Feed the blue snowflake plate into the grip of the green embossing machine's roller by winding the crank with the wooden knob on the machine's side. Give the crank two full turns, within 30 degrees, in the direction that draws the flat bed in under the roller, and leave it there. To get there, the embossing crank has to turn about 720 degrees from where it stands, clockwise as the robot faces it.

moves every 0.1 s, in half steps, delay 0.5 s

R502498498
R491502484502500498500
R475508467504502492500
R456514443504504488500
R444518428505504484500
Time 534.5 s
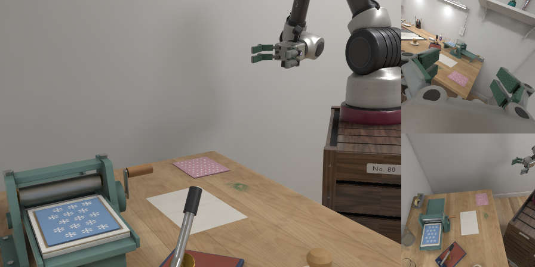C515 R548532595432507427427491567112

R437522418507504482500
R435522414507506480500
R435522414507506480500
R437522414507506482500
R439522414507506482500
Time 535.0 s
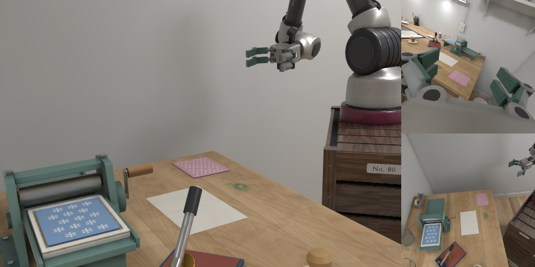C515 R540536585432514428427495569112

R439520414505508482500
R439518412505508484500
R441518410507508484500
R443516410507506484500
R445516410505506484500
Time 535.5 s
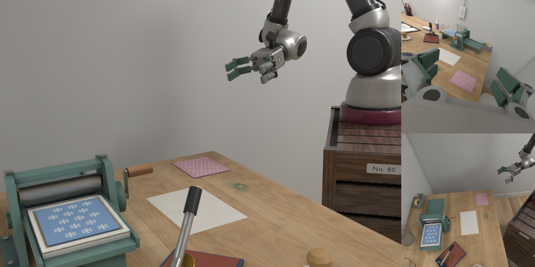C515 R523542563432529433430503572112

R445516410505508484500
R445516408505508484500
R447514406505508484500
R449514404503508484500
R451514404504508486500
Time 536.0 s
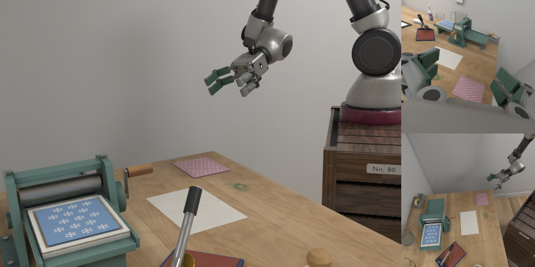C515 R506548538433543439436510576112

R453514403506508486500
R455514403505508484500
R455512401503508484500
R457512401504508486500
R459512399504508486500
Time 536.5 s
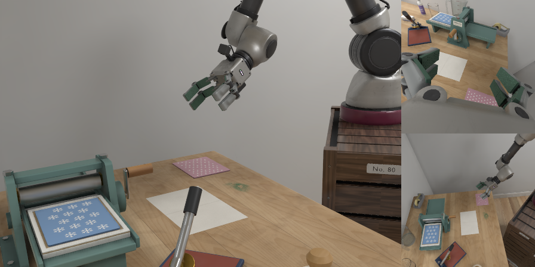C515 R494552516436553445443515581112

R465510409504506486500
R472508425502506488500
R482502453502504494500
R493498478
hold
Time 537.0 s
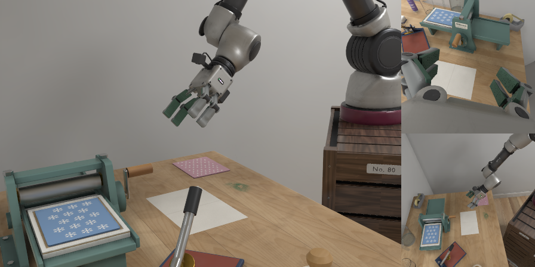C515 R481556488441565452452520585112

hold
hold
hold
hold
R504496502
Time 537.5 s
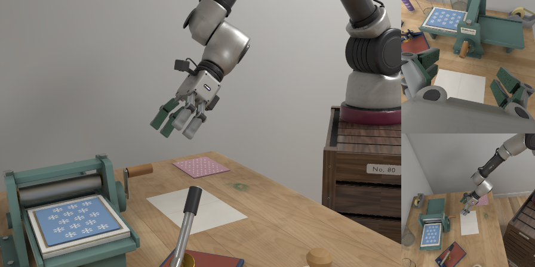C515 R478557479443568454454521587112

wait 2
R500498498500500500460
R489510482500500500460
R475524463500502500460
R466534453
R467532455
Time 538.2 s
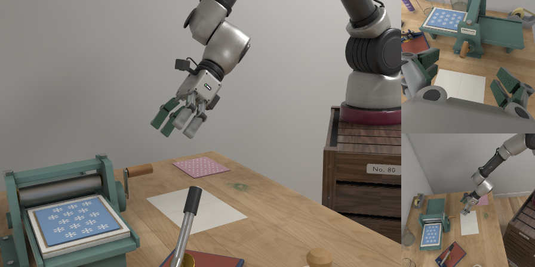C515 R478557480443568454454521587112

R471528465498500500460
R477524473498500500460
R483516483500500502460
R490510490500500502460
R494502498500500500460
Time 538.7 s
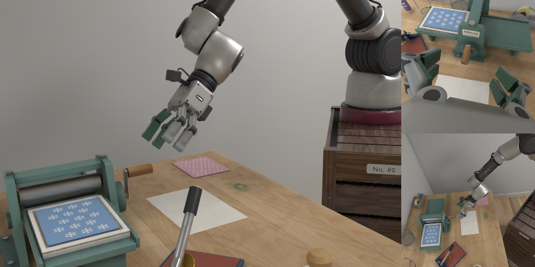C515 R471565470443568455455521587075

R500498500498500500469
hold
R502496502500500500482
hold
hold
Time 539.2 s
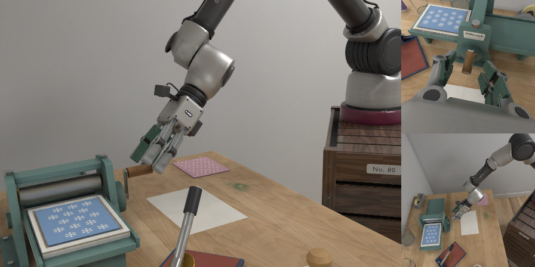C515 R468569467443568454455521587035

hold
R502496502500500502492
hold
hold
R502496502500500500500
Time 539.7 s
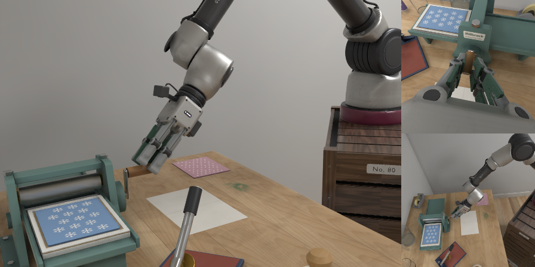C515 R468569467443568454455521587020

hold
hold
R493510520
R483522539
R478532553
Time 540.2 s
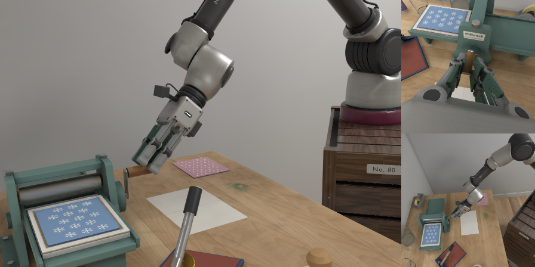C515 R468569467443568454455521587020

R479534547
R483530539
R485526534
R489526526
R493528522
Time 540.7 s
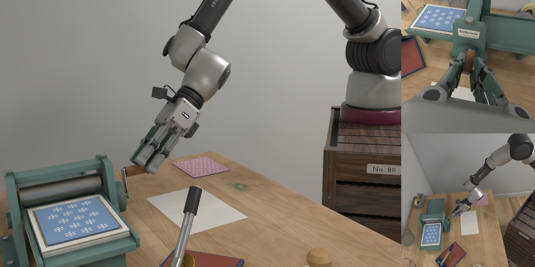C515 R464572473443567452455523586021

R496530514
R498534508
R504536498
R510536488
R517532473
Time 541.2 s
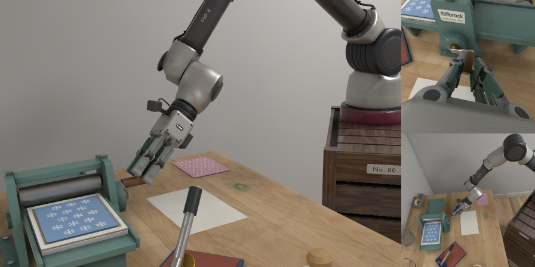C515 R462579477443567452455523586021

R523524461
R530516445
R536500435
R538486431
R534480437
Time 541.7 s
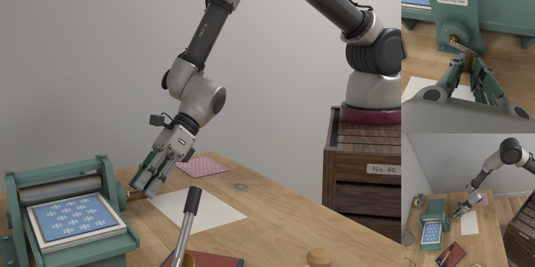C515 R464588474442568455456521587021

R530474447
R525474457
R517468471
R513462482
R506452494
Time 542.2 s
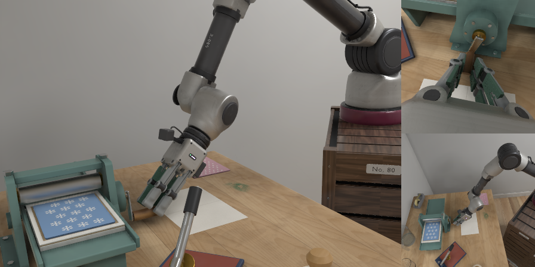C515 R471589460442568455456521587021

R500442504
R494436514
R489436524
R483446531
R481458537
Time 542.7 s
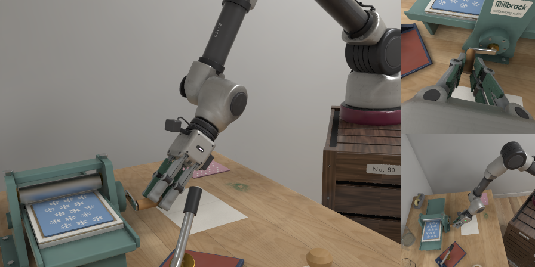C515 R473581456443568454456521587020

R479474541
R477490545
R476506549
R474520553
R476528551
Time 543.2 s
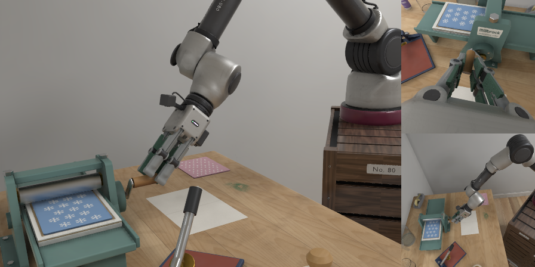C515 R471571461444568453455522586021

R477530547
R481528539
R483526533
R487526526
R491528520
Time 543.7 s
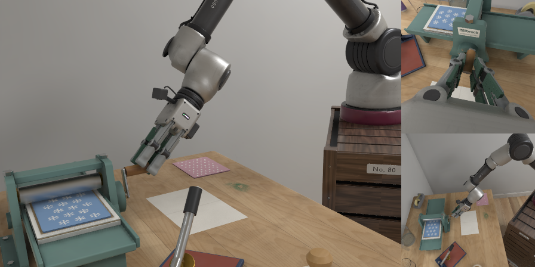C515 R465572472443567452455523586021

R494530514
R498534506
R502536498
R508536486
R515534474
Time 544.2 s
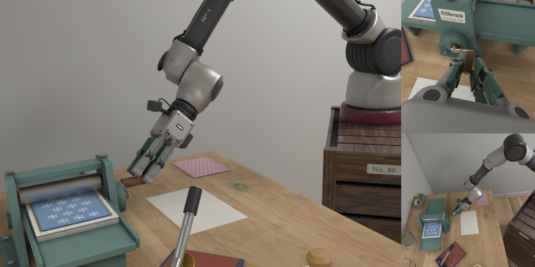C515 R462580477443567452455523586021

R523526459
R530514445
R536500435
R538486429
R534480437
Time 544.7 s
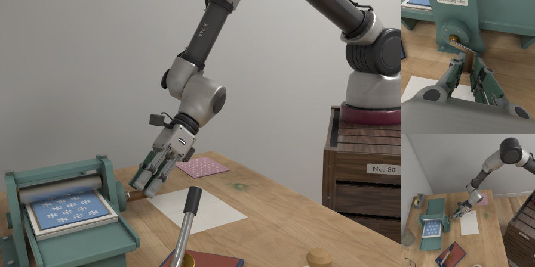C515 R463587475442568454456521587021

R528476449
R523476457
R517470469
R513462480
R506454492
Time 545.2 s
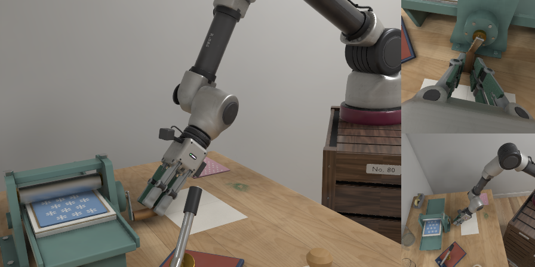C515 R470589461442568455456521587021

R500444504
R492438514
R489438522
R483448531
R481460537
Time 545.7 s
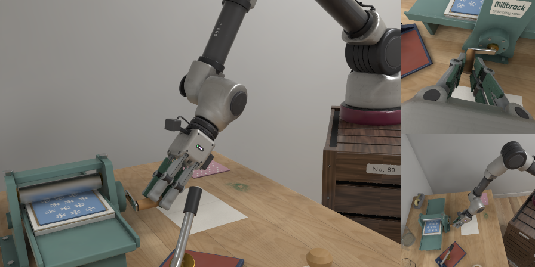C515 R473582456443568455456521587021

R477476543
R477490545504502502524
R481500535
hold
R496504508504502502500
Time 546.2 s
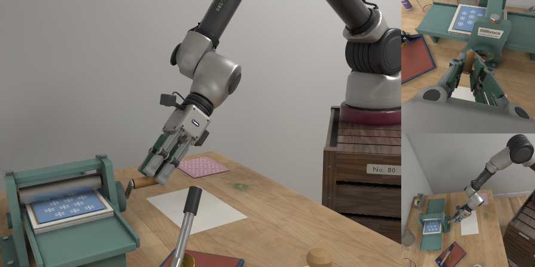C515 R470570462444568452455523586021

hold
hold
R502496500
hold
hold
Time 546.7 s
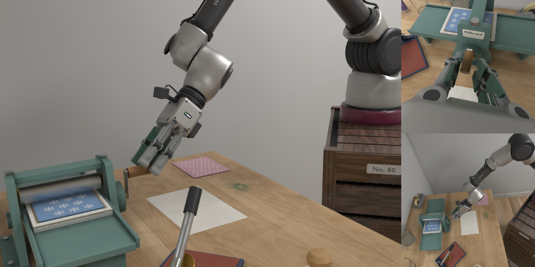C515 R467570467443568454455522587045

hold
R516480511500500500535
R531464523500500500540
R545444535500500500540
R551438540500500500540
R555434542500500500540
R551438540500500500540
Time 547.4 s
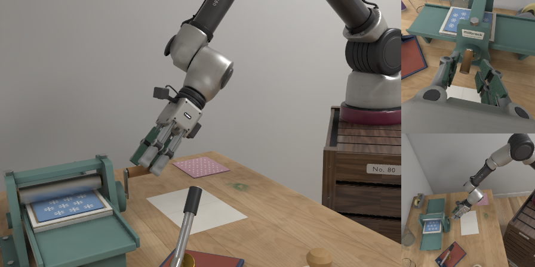C515 R467569467443568454455521587045

R543450533500500500524
R531464523
R518480513
hold
hold
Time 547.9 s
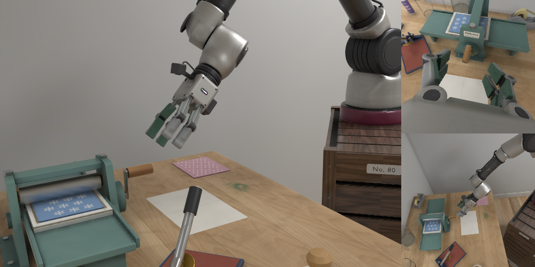C515 R479555477443568454455521587092

hold
hold
hold
R502498498
hold
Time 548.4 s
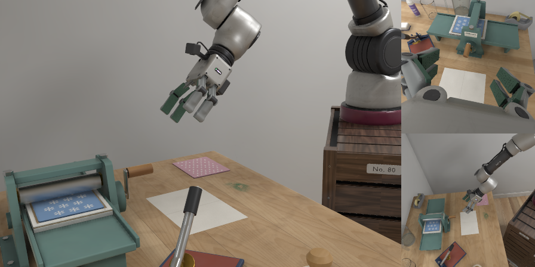C515 R484549481443568454455521587112

hold
hold
hold
hold
hold
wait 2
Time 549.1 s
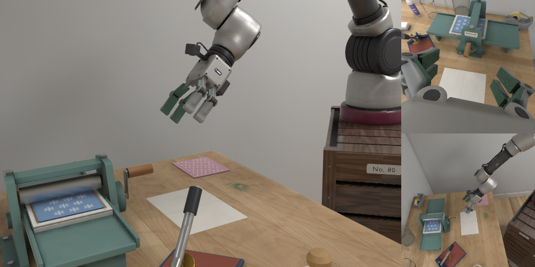C515 R484550481443568454455521587112

hold
hold
hold
hold
hold
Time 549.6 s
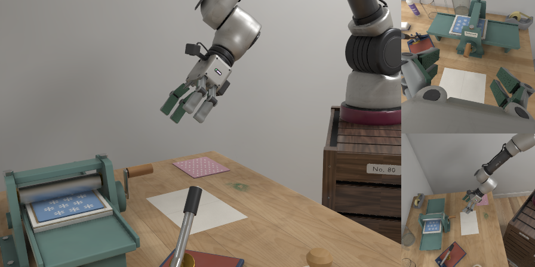C515 R484550481443568454455521587112

done
